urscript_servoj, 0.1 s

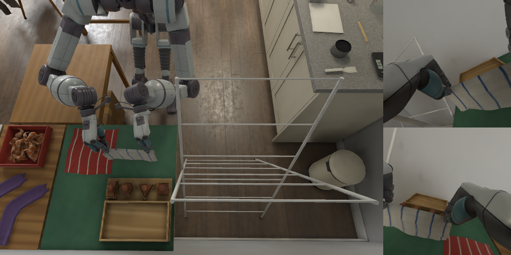R joints 73 32 -43 118 18 -73 63, 790 -30 193, 38 34 -86, 92 -6 38, 0, tips 16 48 154, 25 61 154, 9 56 79. L joints 56 12 -24 123 -25 -90 33, 770 160 193, 49 22 -84, -80 -27 -54, 0, tips 19 -46 154, 26 -65 155, 9 -56 78. Torso joints 407. Base. Camera 1060 394 1210, -37 -4 -93, -9 100 -1
servoj([1.2821, 0.5611, -0.7523, 2.0611, 0.3132, -1.2677, 1.1055]) # right
rq_move(255) # right
set_thumb([0.016, 0.048, 0.154]) # right
set_index([0.025, 0.061, 0.154]) # right
set_middle([0.009, 0.056, 0.079]) # right
servoj([0.9850, 0.2104, -0.4114, 2.1459, -0.4283, -1.5668, 0.5802]) # left
rq_move(255) # left
set_thumb([0.019, -0.046, 0.154]) # left
set_index([0.026, -0.065, 0.155]) # left
set_middle([0.009, -0.056, 0.078]) # left
set_torso([0.407])
set_base([0.000, 0.000, 0.0000])

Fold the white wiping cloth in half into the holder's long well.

servoj([1.2816, 0.5612, -0.7541, 2.0645, 0.3054, -1.2661, 1.1047]) # right
set_thumb([0.023, 0.066, 0.149]) # right
set_index([0.027, 0.048, 0.149]) # right
set_middle([0.009, 0.055, 0.079]) # right
servoj([0.9846, 0.2122, -0.4100, 2.1451, -0.4257, -1.5646, 0.5793]) # left
set_thumb([0.022, -0.061, 0.149]) # left
set_index([0.028, -0.051, 0.150]) # left
